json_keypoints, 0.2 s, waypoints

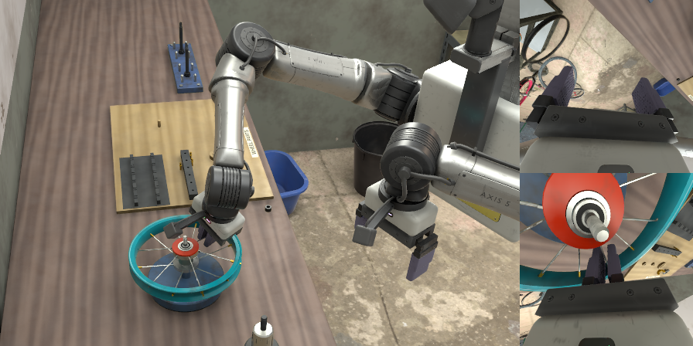R 562 -240 934, -4 -36 -93, 13 -93 35, 8. L 500 136 1140, 0 0 -100, 0 -100 0, 94. Base. Camera 1157 561 1830, -54 -60 -60, -77 64 5
{"right": {"points": [566.5, -196.5, 1045.9, 559.8, -226.8, 929.1, 563.5, -253.1, 939.2]}, "left": {"points": [499.8, 136.0, 1260.2, 499.8, 79.0, 1140.2, 499.8, 193.0, 1140.2]}, "base": [0.0, 0.0, 0.000]}

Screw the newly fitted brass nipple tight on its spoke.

{"right": {"points": [563.6, -166.6, 1030.1, 561.3, -230.8, 928.2, 562.1, -247.1, 940.5]}, "left": {"points": [499.7, 135.9, 1259.8, 499.8, 78.8, 1139.8, 499.7, 192.8, 1139.7]}}
